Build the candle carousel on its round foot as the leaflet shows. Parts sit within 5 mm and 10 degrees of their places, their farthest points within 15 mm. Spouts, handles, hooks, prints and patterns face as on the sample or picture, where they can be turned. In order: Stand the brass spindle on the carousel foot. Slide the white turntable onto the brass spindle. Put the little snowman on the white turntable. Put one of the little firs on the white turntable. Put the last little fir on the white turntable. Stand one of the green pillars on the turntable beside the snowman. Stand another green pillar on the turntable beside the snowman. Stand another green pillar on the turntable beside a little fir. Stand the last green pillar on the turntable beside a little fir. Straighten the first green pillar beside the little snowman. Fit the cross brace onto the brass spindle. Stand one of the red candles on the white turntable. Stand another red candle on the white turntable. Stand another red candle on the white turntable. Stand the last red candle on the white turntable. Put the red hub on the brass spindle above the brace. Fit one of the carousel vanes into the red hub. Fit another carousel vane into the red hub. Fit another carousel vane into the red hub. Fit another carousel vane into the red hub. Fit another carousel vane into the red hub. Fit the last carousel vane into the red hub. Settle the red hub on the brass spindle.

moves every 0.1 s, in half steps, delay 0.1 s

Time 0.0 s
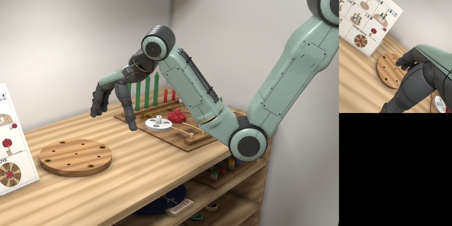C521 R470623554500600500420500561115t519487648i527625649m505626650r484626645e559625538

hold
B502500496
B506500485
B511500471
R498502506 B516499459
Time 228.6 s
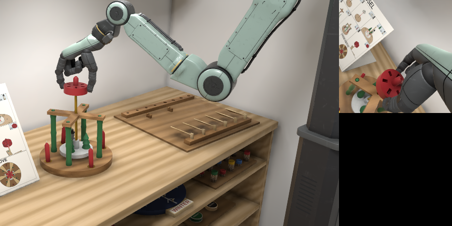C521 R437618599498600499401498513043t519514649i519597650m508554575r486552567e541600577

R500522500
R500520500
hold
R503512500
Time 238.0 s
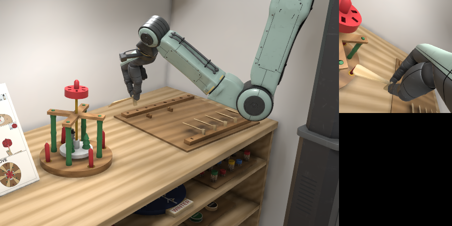C521 R476622610510599509442499582000t520546648i523565650m508554575r487551567e562607567

R403444452495454506500
R404446453493452507500
R412454457493450507500
R423464465495448509500
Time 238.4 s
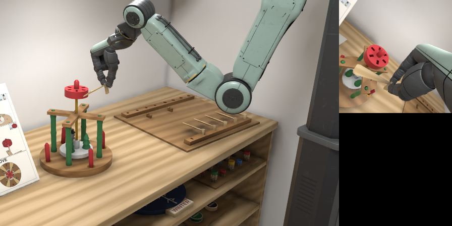C521 R454610599504600508417498556000t520546649i523565650m508554575r487551567e547603569

R437476475493448510500
R450486484492450512500
R466498493492452512500
R477506498494456513500
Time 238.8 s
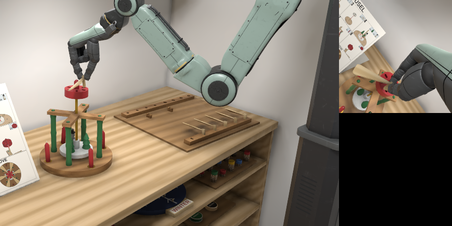C521 R441606594494600504402494520000t520546649i523565650m508554575r487551567e542600574

R486510501495470512500
R492514500498482509500
R497510500497492506500
hold
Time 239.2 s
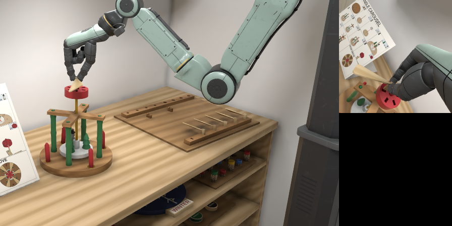C521 R438608593487599501401487499000t520546649i523565650m508554575r487551567e544601576

hold
R499500501500500500500
hold
hold
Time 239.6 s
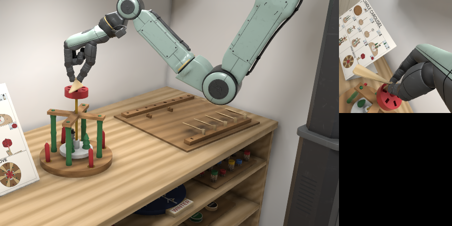C521 R437608593486599500401486499000t520546649i523565650m508554575r487551567e544601576

R504504501501500501500
R506506503
R503504503501500501500
hold
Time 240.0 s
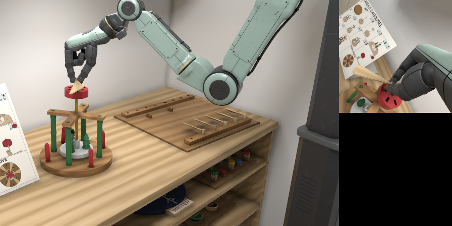C521 R438609594486599501401486499000t520546649i523565650m508554575r487551567e545602575

R500504500
R500508500
hold
Rt504516494i502483493
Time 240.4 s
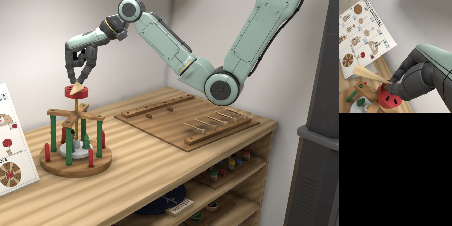C521 R438610594485599501401485499000t520546649i523565650m508554575r487551567e546602575

R500502500
R500504500
hold
hold
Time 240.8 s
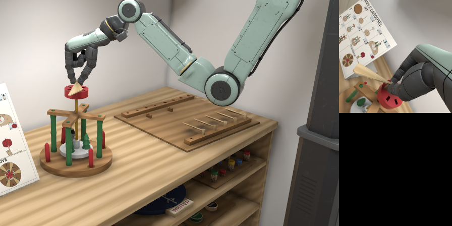C521 R438610594485599501401485499000t520545648i522564650m508554575r487551567e546602575

hold
R498506496507502498500t504523491i504477490
R498512493513506498500t504525490i505475489
R498516493510504498500
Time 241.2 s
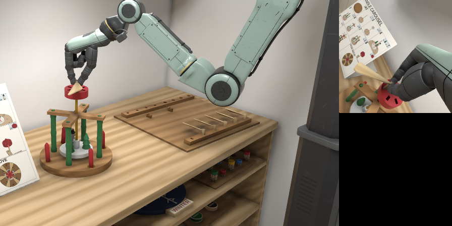C521 R438611593486599505401486499000t520546648i523564650m508554575r487551567e546602574

R499518499t504525490i504474488
R500522503
R500524503
R500522503
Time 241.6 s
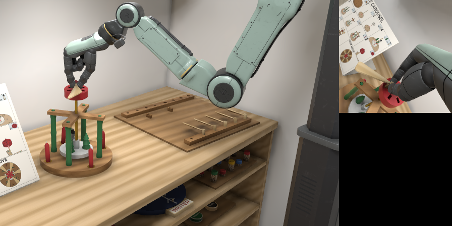C521 R438614593486599508401486500000t520546648i522564650m508554575r487551567e548603573

R499518501
hold
hold
R500512503494500497500
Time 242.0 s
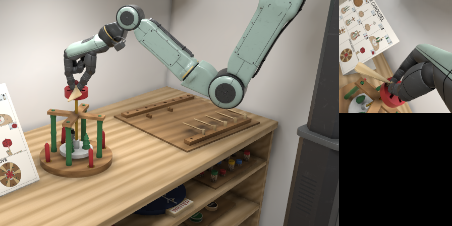C521 R438614593486599508401486500000t520546648i522564650m508554575r487551567e548603573

R500508503489502498500
R497506503490512499500
R494506500496524499500
R493506499499538499500
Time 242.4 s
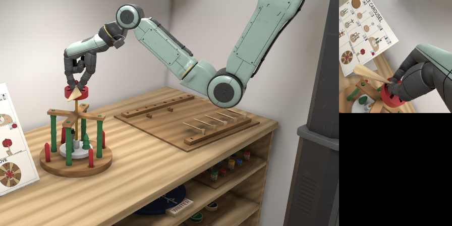C521 R438614593487599503401487507000t520546648i522564650m508554575r487551567e547603573

R490508499501548499500
R489508501501556499500
R487508502500560500500
R487508505500564500500
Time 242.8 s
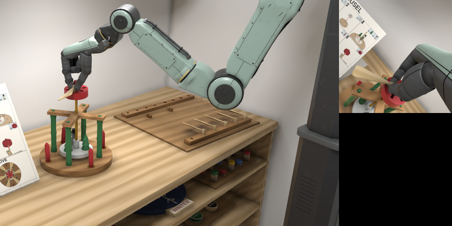C521 R436614593489599507411487543000t519546648i522564650m508554575r487551567e545602568

R487508505501564499500
R490506505501558499500
R490506505501552499500
R493508505501542499500
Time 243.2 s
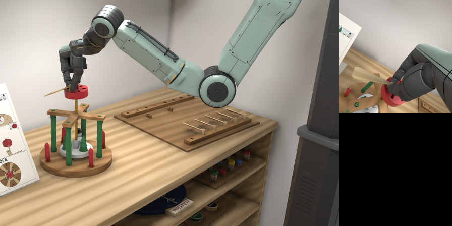C521 R434614594493599511439487578000t519546648i522564650m508554575r487551567e536598564

R496506504500530500500
R499502504500516500500
R500498503
R500498500
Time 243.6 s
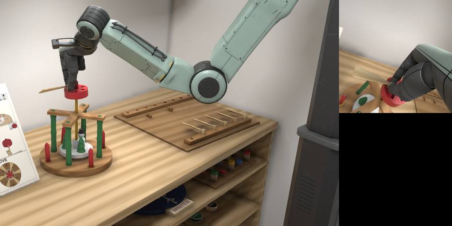C521 R433614595495599512454487588000t519546648i522564650m508554575r487551567e532596563

hold
hold
hold
Rt503513496i502487495
Rt500501500i500499500
